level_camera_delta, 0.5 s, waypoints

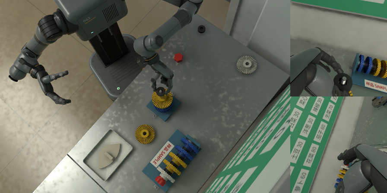R -473 1143 403, 99 -6 -10, -8 34 -94, 96, tips 17 -13 122, 29 106 123, 6 107 125, -18 107 121. L -83 1303 429, -19 74 -64, -98 -9 19, 24, tips 18 -17 123, 26 -70 125, 6 -45 63, -14 -43 56. Base. Camera 1534, -12 95 29, 99 12 0

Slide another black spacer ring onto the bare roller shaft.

R500500500 L499503500500500500485t501493499i500506499m500500500r500500500
